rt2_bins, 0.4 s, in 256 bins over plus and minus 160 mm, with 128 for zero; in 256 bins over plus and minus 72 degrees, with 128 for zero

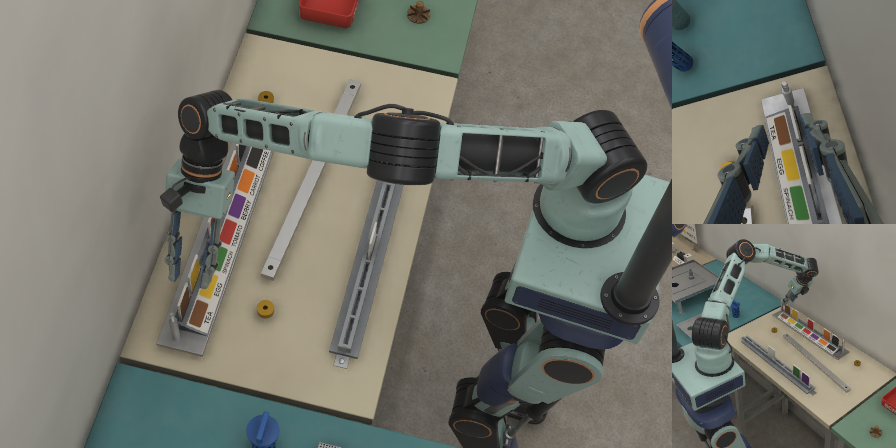R 596 282 979, -4 50 -87, 100 9 0, 41. Base. Camera 122 1053 2585, 15 -50 -85, -94 -33 3

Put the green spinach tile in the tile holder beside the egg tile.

0 90 67 130 128 128 128 179 128 128 128
